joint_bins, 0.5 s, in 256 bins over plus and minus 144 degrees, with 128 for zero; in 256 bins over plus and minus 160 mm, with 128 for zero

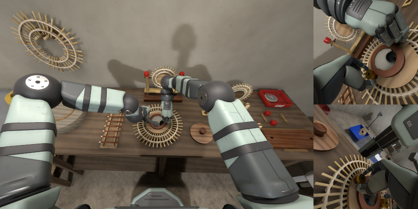R joints 105 -9 13 52 -24 -88 -137, 495 -61 79, 0 -1 -100, -100 6 0, 19, tips 12 17 104, 12 62 106, 5 36 62, -9 34 55. L joints 109 19 58 111 51 28 -14, 501 53 77, 0 0 -100, -98 20 0, 19, tips 13 -17 104, 13 -61 105, 5 -36 62, -9 -34 55. Torso joints 770. Base. Head 0 50. Camera 133 0 648, 63 0 -77, 0 -100 0

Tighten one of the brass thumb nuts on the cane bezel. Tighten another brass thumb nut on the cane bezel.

128 128 128 128 128 128 128 59 128 128 128 128 128 128 128 128 128 128 128 128 128 128 128 128 128 128 128 62 128 128 128 128 128 128 128 128 128 128 128 128 128 128 128 128 128 128
